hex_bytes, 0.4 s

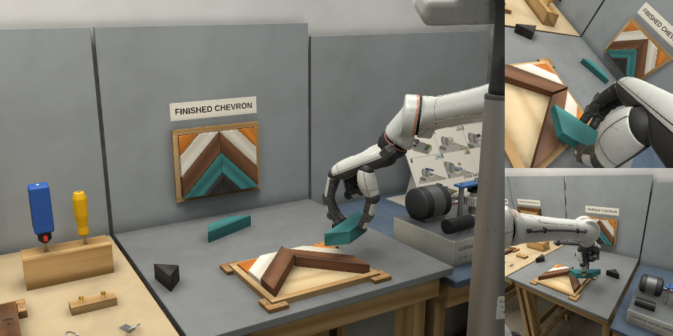R 216 428 1188, -2 100 5, -79 -4 61, 37, tips 21 36 177, 34 95 178, 9 95 178, -14 60 79, -31 60 72. Base. Camera 533, -1 24 97, 100 3 0

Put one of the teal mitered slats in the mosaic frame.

9078147F77DD7F1B9BD57800800800800800800800800800800800800800800800800800800
